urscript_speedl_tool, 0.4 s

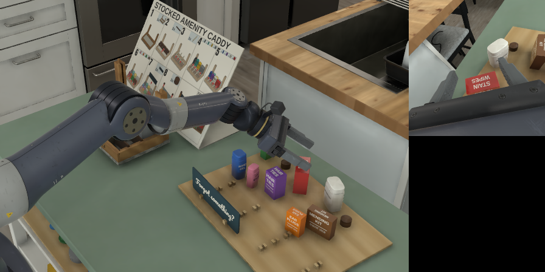R 249 853 1107, 84 51 -19, -22 0 -98, 79. Base. Camera 963, 0 59 81, 100 0 0

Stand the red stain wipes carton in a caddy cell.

speedl(in_tool([-0.024, -0.001, 0.011, 0.01, 0.00, -0.01]), a=5)
rq_move(71)
set_base([0.000, 0.000, 0.000])
